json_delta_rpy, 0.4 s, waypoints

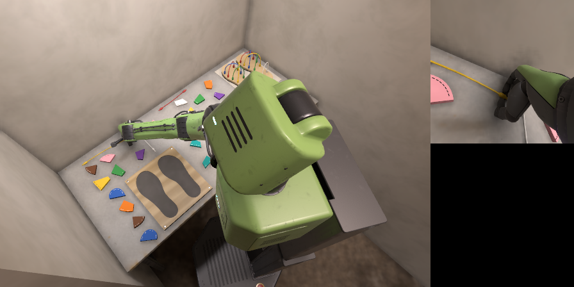R 430 -569 -5, 6 1 -100, 29 -96 1, 10, tips 18 29 106, 18 65 107, 6 44 75, -10 40 66. Base. Camera 185 154 1105, -12 -48 -87, -97 23 1

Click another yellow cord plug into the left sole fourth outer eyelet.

{"arm": {"position": {"x": 0.0, "y": -0.1, "z": -3.2}, "thumb": {"thumb_x": -0.6, "thumb_y": 2.1, "thumb_z": 0.9}, "index": {"index_x": 0.0, "index_y": -2.1, "index_z": 0.8}, "middle": {"middle_x": 0.0, "middle_y": 0.0, "middle_z": -0.6}, "ring": {"ring_x": 0.0, "ring_y": 0.0, "ring_z": -0.1}}, "base": {"forward": 0.1, "left": 0.0, "turn_left": 0.0}}
